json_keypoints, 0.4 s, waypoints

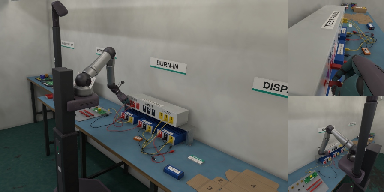R 554 71 177, 54 -6 -84, -12 -99 0, 0, tips 10 39 123, 16 59 126, 7 45 63, -10 43 56, -22 42 51. Base. Camera -726 -1516 887, 65 70 -29, 74 -67 5
{"arm": {"points": [490.0, 78.5, 278.0, 555.6, 80.8, 177.1, 553.2, 60.9, 177.1], "thumb": [10.0, 38.5, 122.5], "index": [15.7, 58.7, 125.8], "middle": [6.6, 44.9, 63.1], "ring": [-9.9, 42.6, 56.1], "little": [-22.0, 42.2, 50.8]}, "base": [0.0, 0.0, 0.000]}

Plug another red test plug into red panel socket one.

{"arm": {"points": [489.7, 79.5, 277.2, 556.1, 82.4, 176.7, 553.9, 62.5, 176.7], "thumb": [9.9, 38.8, 122.3], "index": [15.9, 57.7, 125.9], "ring": [-10.1, 42.4, 56.0], "little": [-21.4, 41.8, 51.1]}, "base": [0.3, 0.1, 0.000]}
